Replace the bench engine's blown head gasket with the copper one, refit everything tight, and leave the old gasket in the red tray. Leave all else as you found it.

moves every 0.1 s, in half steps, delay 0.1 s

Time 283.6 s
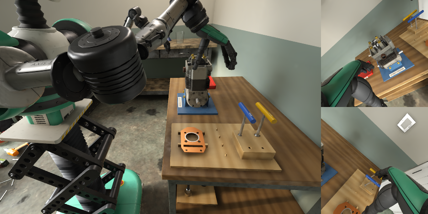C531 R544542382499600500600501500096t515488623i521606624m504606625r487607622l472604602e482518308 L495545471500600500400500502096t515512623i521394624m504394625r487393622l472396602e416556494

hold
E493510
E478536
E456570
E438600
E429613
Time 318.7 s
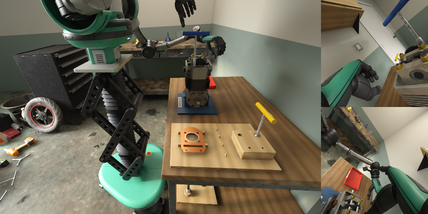C531 R531509458530595507534482592096t517473616i524628612m504635617r485630611l467615594e502473348 L576551467528580447466560573016t515469624i521438625m504438625r488437622l472435609e478549521

R516504472484572505500e512454547
R517506470484572505500e513456555
R517506468482572506500e514460561
R517506468482574506500e514466567
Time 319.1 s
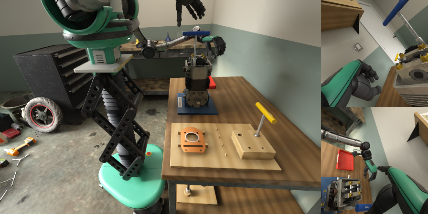C531 R535510451524596483575493566096t517473616i524628612m504635617r485630611l467615594e504465358 L577552467527580447466560573016t515469624i521438625m504438625r488437622l472435609e478549521

R517506468482574506500e512470569
R517508468482572506500e510478569
R517506468482570506500e506476566
R514508475486556505500t500497498e497470555
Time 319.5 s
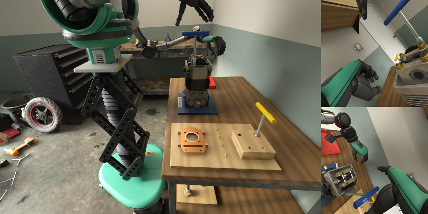C531 R538511444507593464598501522096t517472616i524628612m504635617r485630611l467615594e506460371 L577551468528580447466560573016t515469624i521438625m504438625r488437622l472435609e478549521

R509502483490538503500e495474537
R503502492494518503500e498490520
R500500496e499496508
Re500500502
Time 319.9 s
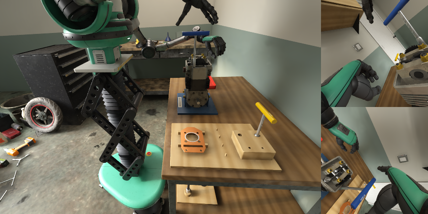C531 R539512440496591459600504498096t517470615i524628612m504635617r485630611l467615594e506457376 L577551468528580447466560573016t515469624i521438625m504438625r488437622l472435609e478549521

hold
hold
Rt499501501i499494504
Rt499509505i498490507
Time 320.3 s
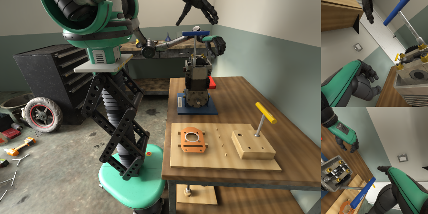C531 R539512440496591458600504498096t517470614i524628612m504635617r485630611l467615594e506456376 L577551467528580447466560573016t515469624i521438625m504438625r488437622l472435609e478549521

Rt499508504
hold
hold
hold
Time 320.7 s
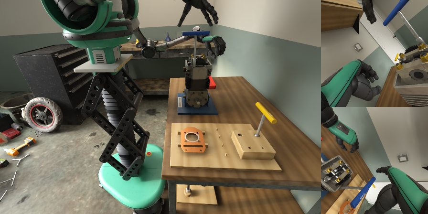C531 R539512440496591458600504498096t516478619i522617619m504635617r485630611l467615594e506457376 L577551467528580447466560573016t515469624i521438625m504438625r488437622l472435609e478549521

hold
hold
hold
R500508504500516500500e498492520
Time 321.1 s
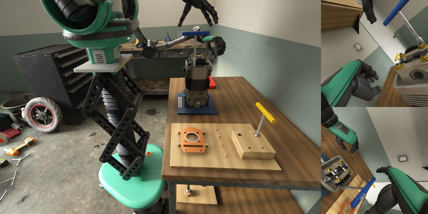C531 R539512440496591458600504498096t516479619i522617619m504635617r485630611l467615594e506457376 L577551467528580447466560573016t515469624i521438625m504438625r488437622l472435609e478549521

R503520506500530500500e496486541
R503528506498536500500e498492546
R500530504498532500500e499496538
R498528498500522500500e500498522
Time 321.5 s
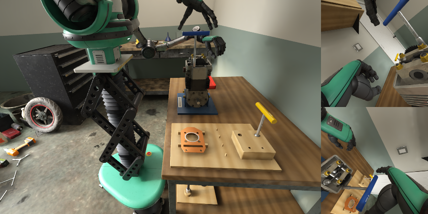C531 R539517441486590460597504477096t516479619i522617619m504635617r485630611l467615594e505455383 L577551468528580447466560573016t515469624i521438625m504438625r488437622l472435609e478549521

R497524492e497492506
R497516490
hold
hold
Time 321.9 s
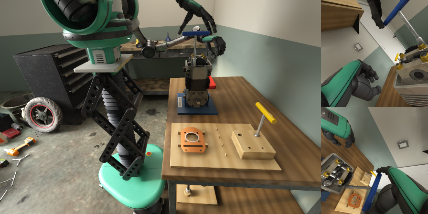C531 R538521440485591461596504473096t516479619i522617619m504635617r485630611l467615594e505454384 L577551467528580447466560573016t515469624i521438625m504438625r488437622l472435609e478549521

hold
hold
hold
Rt500501500m500494503
Rt499511504m500481508
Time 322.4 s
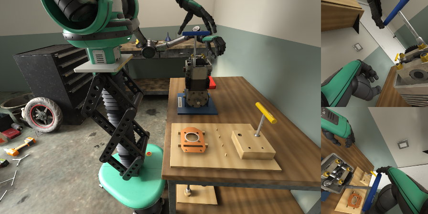C531 R538521440485591460596504473096t516479619i522617619m504635617r485630611l467615594e505454384 L577551468527580447466560573016t515469624i521438625m504438625r488437622l472435609e478549521

Rt499520505m500480509
Rt499517504m500482506
Rt498511501m500483504
Rt502509501m500479505
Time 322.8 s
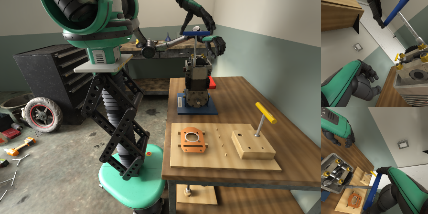C531 R538521440485591460596504473096t515489622i522617619m504621623r485630611l467615594e505454384 L577551467528580447466560573016t515469624i521438625m504438625r488437622l472435609e478549521

hold
Rt501509502m501482505
hold
Rt499510502m502484504
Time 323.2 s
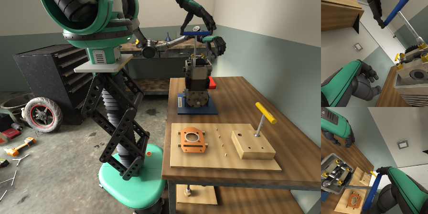C531 R539521440485591460596504473096t519488621i522617619m503618624r485630611l467615594e505454384 L577551467527580447466560573016t515469624i521438625m504438625r488437622l472435609e478549521

hold
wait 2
R498500500500500500500
R496500502498496498500
R494500501498474500500
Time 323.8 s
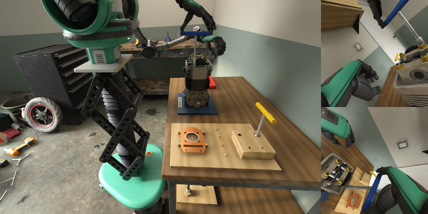C531 R539521440486591460596503473096t519488621i522617619m503617624r485630611l467615594e505454384 L577551467527580447466560573016t515469624i521438625m504438625r488437622l472435609e478549521

R494500499500450500500
R494500497502438502500
R491500495500436502500
R491500495500436502500e486492435
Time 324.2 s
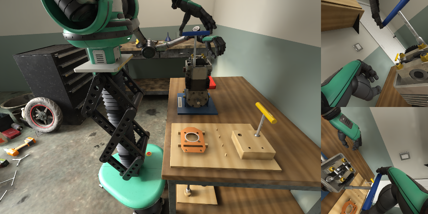C531 R538521440500590457600502506096t519488621i522617619m503617624r485630611l467615594e504453375 L577551468527580447466560573016t515469624i521438625m504438625r488437622l472435609e478549521

R491500495500434500500
R493500495500434502500
R493500493500436502500
R495500490500436502500
